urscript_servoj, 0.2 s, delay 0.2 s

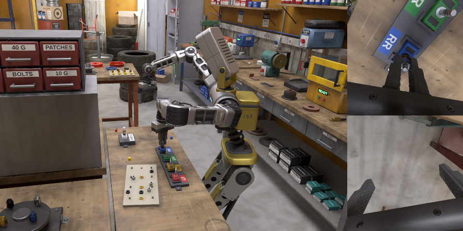R joints -41 136 26 87 -53 70 -114, 478 -355 131, 0 0 -100, 75 66 0, 110. L joints 104 37 -105 120 -83 78 -151, 357 108 63, 0 -1 -100, 79 62 0, 13. Torso joints 396. Base. Camera 307 1503 757, 0 -93 -36, -100 -1 4
servoj([-0.7201, 2.3807, 0.4539, 1.5124, -0.9273, 1.2292, -1.9970]) # right
rq_move(0) # right
servoj([1.8139, 0.6457, -1.8346, 2.0954, -1.4558, 1.3700, -2.6339]) # left
rq_move(224) # left
set_torso([0.396])
set_base([0.000, 0.000, 0.0000])

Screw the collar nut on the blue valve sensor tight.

servoj([1.7987, 0.6509, -1.8172, 2.0981, -1.4648, 1.3812, -2.8925]) # left
rq_move(254) # left
set_base([0.000, 0.000, 0.0001])
